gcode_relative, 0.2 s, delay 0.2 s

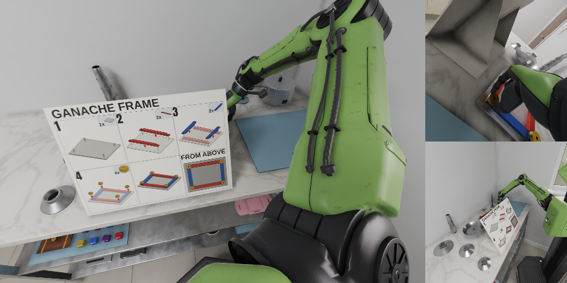R 479 -391 40, 0 0 -100, 34 94 0, 9, tips 6 30 124, 24 62 126, 7 45 69, -10 41 62. Base. Head -38 48. Camera 112 -49 493, 53 -41 -74, -62 -79 0

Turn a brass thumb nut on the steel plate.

G91 G1 X0.0 Y0.0 Z0.0 A0.0 B0.0 C0.0 S3.3
M100 (thumb) -8.3 -14.5 1.9
M100 (index) 7.1 12.6 4.7
